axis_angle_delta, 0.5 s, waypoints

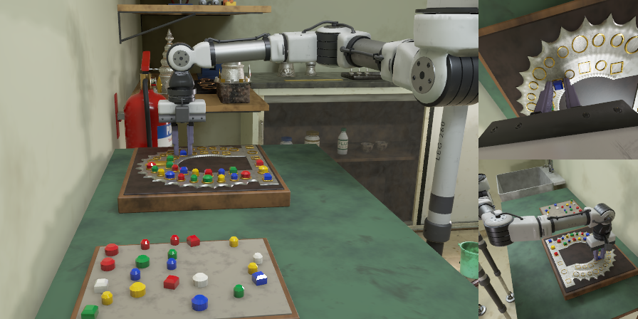R 670 -402 55, 0 -1 -100, -100 6 0, 22. Base. Camera 743 753 364, -17 -94 -28, -98 18 1

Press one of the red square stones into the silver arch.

position: 0.1 2.8 2.7; rotation: 0.00 0.01 -1.00 3.8
base: 0.0 0.0 0.0
